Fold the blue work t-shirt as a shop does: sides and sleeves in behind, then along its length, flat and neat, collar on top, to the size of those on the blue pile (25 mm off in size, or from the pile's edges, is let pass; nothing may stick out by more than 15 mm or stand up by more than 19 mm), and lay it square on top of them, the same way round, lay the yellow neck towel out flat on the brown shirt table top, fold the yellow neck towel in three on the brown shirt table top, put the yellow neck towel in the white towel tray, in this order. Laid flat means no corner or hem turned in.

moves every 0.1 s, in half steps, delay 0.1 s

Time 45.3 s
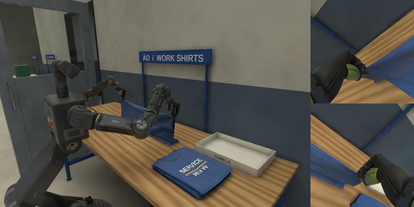C516 R526603549500600500578500562000t515536625i521551626m504549624r488547622l472549609e477593476 L427603668500600500422500438001t515465626i522449626m501449626r488453622l473451609e341593645

R524468519 L525466520
R516474512 L517476514
R509482507 L509484507
R503490502 L502490504
hold
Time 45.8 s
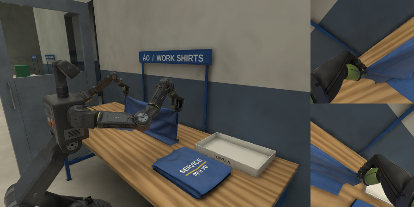C516 R532596553500600500578500562000t515536625i521551626m504549624r488547622l472549609e478587484 L433596673500600500422501438001t515465626i522449626m501449626r488453622l473451609e349587644

hold
hold
hold
hold
L497496498
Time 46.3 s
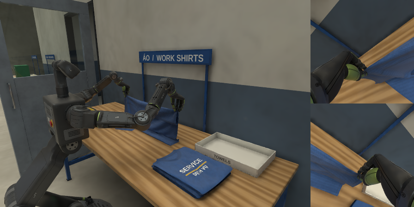C516 R532595554500600500578500562000t515536625i521551626m504549624r488547622l472549609e478587484 L433596674501600501422501438001t515465626i522449626m501449626r488453622l473451609e350587644

hold
L497496498
L497496498499500502500
hold
L498498499500500500500
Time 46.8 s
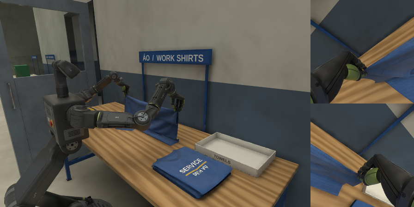C516 R532596554500600500578500562000t515536625i521551626m504549624r488547622l472549609e478587484 L433595673500600500422500438001t515465626i522449626m501449626r488453622l473451609e350587644

hold
R498496499
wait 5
R497504498 L495504496
R494510495501500498500 L492510494501500498500
R489516491502500497500 L487518490502500497500
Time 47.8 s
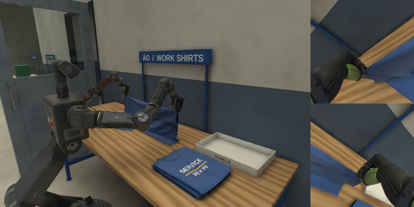C516 R532596553500600500578499562000t515536625i521551626m504549624r488547622l472549609e478587484 L433596673500600500422500438001t515465626i522449626m501449626r488453622l473451609e349587644

R483520486504500495500 L481522485504500495500e463520504
R476524479505500494500 L472524480505500494500
R468524472505500494500 L466524476505500494500
R467526471505500497500 L465526473505500494500
R467528474505500497500 L467528474504500495500
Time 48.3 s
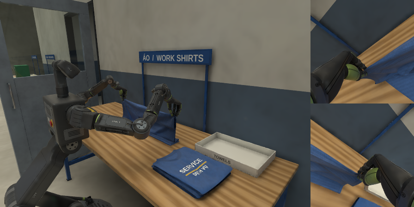C516 R526603549506600504578493562000t515536625i521551626m504549624r488547622l472549609e476594474 L427603668506600504422507438001t515465626i522449626m501449626r488453622l473451609e339593645

R469532475504500495500e487516446 L469530475504500495500
R470532476504500495500e484518446 L470532476504500495500
R470532476504500495500e483516451 L470532476504500495500
R470532476504500495500e482514452 L470532476504500495500
R471532475504500495500e479514453 L470532476504500495500
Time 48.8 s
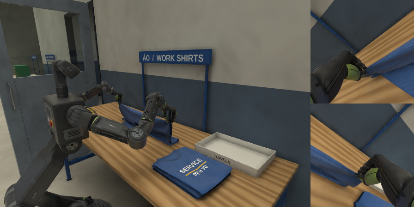C516 R518612543510599508578487562000t515536625i521551626m504549624r488547622l472549609e472600460 L419612662510599508422513438001t515465626i522449626m501449626r488453622l473451609e325598644

R471532475504500495500t505539480e479510455 L469532478504500495500
R472532478504498495500 L472532478504500495500
R470530476504500495500 L472532478504500495500
R470530476504500495500 L470530476504500495500
R469530475504500495500 L469530475504500495500
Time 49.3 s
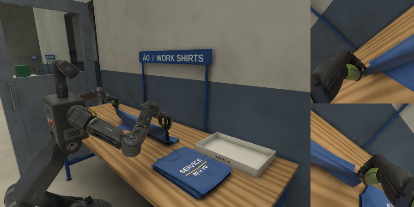C516 R511621536515598512577481561000t515537625i521551626m504549625r488547622l472549609e466602446 L411622656515598512423519439001t515465626i522449626m501449626r488453622l473451609e312600642

R469528475504500495500 L467528474504500495500
R467526474504500495500 L467526474504500495500
R467526474504500495500 L467526474504500495500
R467526474504500495500 L467526474505500497500
R467526474504500495500 L467526474
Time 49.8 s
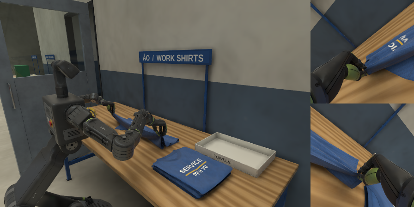C516 R502629530519597515576475560000t516537625i521552626m504549625r488547622l472549609e459598434 L403629649520597516424525440001t515464626i522449626m501449626r488453622l473451609e299597638

R467528474505500497500 L467528474502500497500
R469528475505500497500 L469530475504500495500
R469530475502500497500 L469532475504502495500
R470532476502500497500 L470532476504502495500
R470532476504500495500 L471532479502500497500
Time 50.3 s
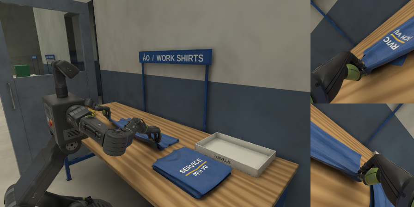C516 R494637523523595519575470559000t516537624i521552626m504549625r488547622l472549609e453588425 L394638643524595519425530441001t515464626i522449626m501449626r488453622l473451609e290591635

R472532478504500495500 L472532478502500497500
R473532479502500497500 L472532478504500495500
R476532481501500498500 L475532480
R480528484501498498500 L481528485501500498500
R487522487 L487522490
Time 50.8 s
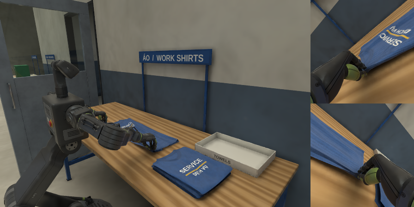C516 R487646517526594522574466559000t516538624i521552626m504549625r488547622l472549609e451580422 L387646637527594521426534442001t515464626i522449626m501449626r488453622l473451609e285585632

R491514493 L489514494
R495506496 L494506498
hold
L502500501
hold
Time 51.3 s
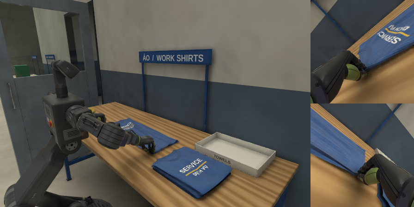C516 R485649516526594522573466559000t516538624i521552626m504549625r488547622l472549609e451579422 L385649635527594521427534442001t515464626i522449626m501449626r488453622l473451609e285585632

hold
hold
R502500501
L502498501
R503500500
L502500501
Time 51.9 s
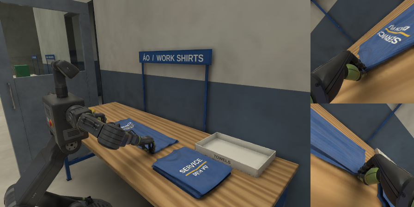C516 R485649516526594522573466559000t516538624i521552626m504549625r488547622l472549609e451579422 L386649636527594522427535442001t515464626i522449626m501449626r488453622l473451609e285586632

hold
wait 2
R498500499 L498500499
R497500498 L497500498
R494502495 L494500495
R492502494 L492500494
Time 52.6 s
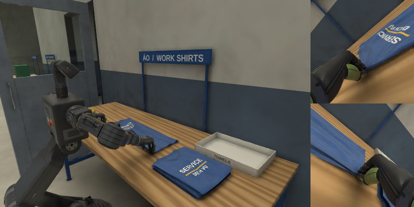C516 R485649516526594522573466559000t516538624i521552626m504549625r488547622l472549609e451579422 L385650635527594521427534442001t515464626i522449626m501449626r488453622l473451609e285586632

R492502494 L492502494
L492502497
R497500498
hold
hold
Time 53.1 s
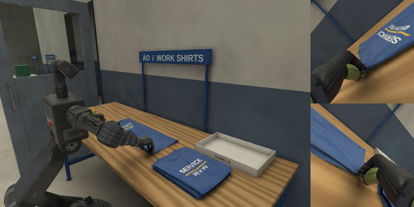C516 R483650514526594522573466559000t516538624i521552626m504549625r488547622l472549609e451577422 L384650634527594522427535442001t515464626i522449626m501449626r488453622l473451609e284584632

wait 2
Rt504535482i498477489m501493496r500501500l500502500 Lt505459479i497522489m503511494r499499500l499498500
Rt502517492i499495498m500505499r499511501l498508501 Lt502478491i499506497m502500498r499489502l498492501
Rt500491500i500515500m499522502r499523501l498524501 Lt500507499i500483501m501483501r498475502l498478502
Rt499476501i500523500m499526502r499529500l500526500 Lt500521499i500474500m502478500r500476500l500472500
Rt499472501i500522499m500520500r501521499 Lt500526499i499477499m502477499r501481499
Rt499482500i500516499m500511499r501510499l501510499 Lt500518500i499485499r501489498
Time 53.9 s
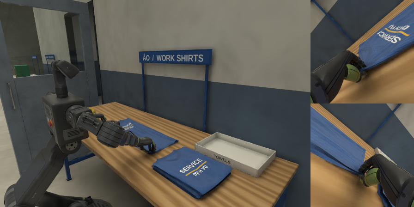C516 R483650514526594522573466559019t516532624i521564626m504568626r486568623l470569611e451577422 L384650634527594522427535442019t515469625i522435627m502435626r486432623l470431611e284584632

Ri500506499r501503499l501506499 Lt500511500i500495499l501495499
Rt500493500m500502500 Lt500509500i500499500m500499500
Rt500493500
Rt499492501 Lt500509500
hold
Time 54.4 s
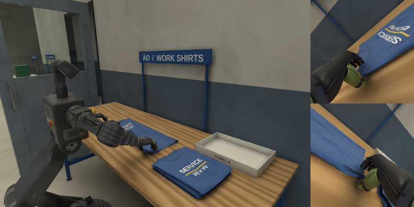C516 R483649514526594522573466559045t515518623i521579625m504578625r488578621l472581609e451577422 L384649634527594522427535442046t515482623i521421626m504422625r487421621l472419609e284584632

Rt499492501 Lt499509501
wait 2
Rt500492500 Lt499508501
Lt499508501
Rt500491501
R498502499 L497502498499500502500t499509501
R496500499499500502500t499492501 L495502496
R494498498498500503500 L495500496498500503500
